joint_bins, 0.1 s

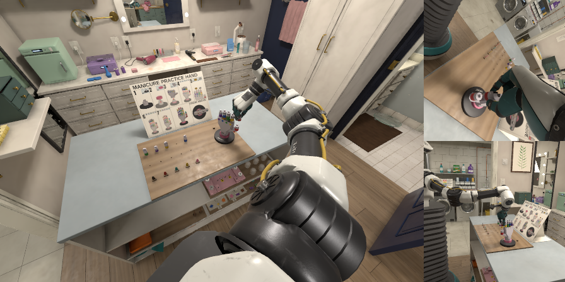R joints 23 72 61 103 -97 -104, 367 -622 189, 22 -6 -97, 22 97 -1, 6, tips 15 31 124, 17 60 125, 6 45 63, -10 43 56, -22 42 51. Torso joints 375. Base. Head -48 46. Camera 54 -67 677, 45 -51 -73, -74 -67 1

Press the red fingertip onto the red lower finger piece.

130 126 124 125 126 123 0 128 128 128 128 128 128 128 128 128 128 128 128 128 128 128 128 128 128 128 128 128
